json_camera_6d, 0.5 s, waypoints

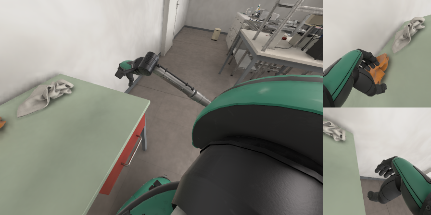R -182 -144 553, -32 43 85, -61 -77 16, 54, tips 15 13 124, 21 81 126, 4 81 125, -12 82 121, -28 83 109. L -572 108 289, -31 43 85, 61 77 -18, 52, tips 15 -13 124, 21 -80 125, 4 -81 125, -13 -81 121, -28 -83 110. Base. Head -43 43. Camera 1294, 8 -66 -75
{"right": {"position": [-0.182, -0.144, 0.553], "rotation": [-0.725, 0.468, -0.506, -0.612, -0.774, 0.161], "gripper": 0.054, "thumb": [0.015, 0.013, 0.124], "index": [0.021, 0.081, 0.126], "middle": [0.004, 0.081, 0.125], "ring": [-0.012, 0.082, 0.121], "little": [-0.028, 0.083, 0.109]}, "left": {"position": [-0.572, 0.108, 0.289], "rotation": [0.734, -0.460, 0.500, 0.607, 0.775, -0.178], "gripper": 0.052, "thumb": [0.015, -0.013, 0.124], "index": [0.021, -0.080, 0.125], "middle": [0.004, -0.081, 0.125], "ring": [-0.013, -0.081, 0.121], "little": [-0.028, -0.083, 0.110]}, "base": [0.000, 0.000, 0.000], "head": [-0.751, 0.751]}

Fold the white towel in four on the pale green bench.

{"right": {"position": [-0.183, -0.142, 0.549], "rotation": [-0.724, 0.473, -0.502, -0.614, -0.773, 0.158], "gripper": 0.053, "thumb": [0.015, 0.013, 0.124], "index": [0.021, 0.082, 0.126], "middle": [0.004, 0.082, 0.126], "ring": [-0.012, 0.082, 0.121], "little": [-0.028, 0.084, 0.109]}, "left": {"position": [-0.574, 0.111, 0.287], "rotation": [0.734, -0.463, 0.496, 0.607, 0.775, -0.175], "gripper": 0.052, "thumb": [0.015, -0.012, 0.124], "index": [0.021, -0.080, 0.125], "middle": [0.004, -0.081, 0.125], "ring": [-0.013, -0.081, 0.122], "little": [-0.028, -0.083, 0.110]}, "base": [0.004, -0.006, -0.010], "head": [-0.751, 0.751]}
